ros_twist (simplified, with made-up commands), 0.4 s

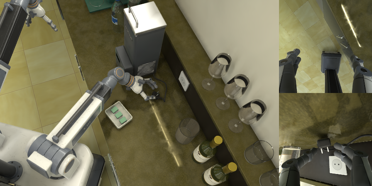R 530 -486 50, 13 -79 -60, 99 17 -2, 43, tips 0 -30 144, 12 30 146, -12 30 146. L 684 170 190, 0 0 -100, 0 -100 0, 126, tips 0 75 145, 12 -74 147, -12 -74 147. Camera -89 -504 1253, 44 7 -89, 24 -97 5

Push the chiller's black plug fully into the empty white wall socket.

right_twist: {linear: {x: -0.007, y: -0.016, z: -0.047}, angular: {x: 0.00, y: 0.00, z: -0.05}}
right_gripper: {position: 0.047}
right_thumb: {thumb_x: 0.000, thumb_y: 0.000, thumb_z: 0.000}
right_index: {index_x: 0.000, index_y: 0.000, index_z: 0.000}
right_middle: {middle_x: 0.000, middle_y: 0.000, middle_z: 0.000}
left_twist: {linear: {x: 0.000, y: 0.000, z: 0.000}, angular: {x: 0.00, y: 0.00, z: 0.00}}
left_gripper: {position: 0.126}
left_thumb: {thumb_x: 0.000, thumb_y: 0.000, thumb_z: 0.000}
left_index: {index_x: 0.000, index_y: 0.000, index_z: 0.000}
left_middle: {middle_x: 0.000, middle_y: 0.000, middle_z: 0.000}
